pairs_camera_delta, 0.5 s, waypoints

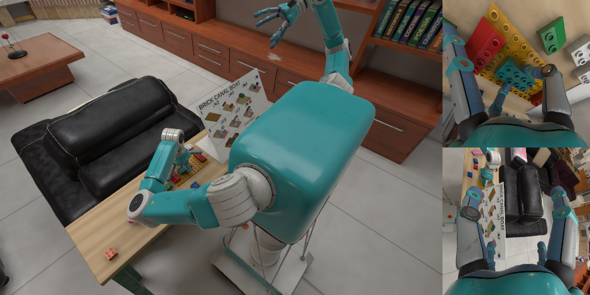R 166 -440 873, -81 53 27, -24 -71 66, 126, tips 0 -73 123, 72 0 123, 0 72 123, -72 0 123. L -165 92 1048, 9 61 79, -71 -51 48, 26, tips 0 21 122, 95 0 109, 0 -18 122, -98 0 106. Base. Camera 858, -2 -67 -74

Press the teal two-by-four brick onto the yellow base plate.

R: position x=+0 y=+0 z=+0 ring ring_x=+0 ring_y=+0 ring_z=+0 | L: position x=-1 y=-16 z=-21 rotation rx=+0.5 ry=-0.2 rz=+0.9 grip=+17 thumb thumb_x=+0 thumb_y=+11 thumb_z=+0 index index_x=+0 index_y=+0 index_z=+0 middle middle_x=+0 middle_y=-11 middle_z=+0 ring ring_x=+0 ring_y=+0 ring_z=+1 | base forward=+0 left=+0 turn_left=+0.0
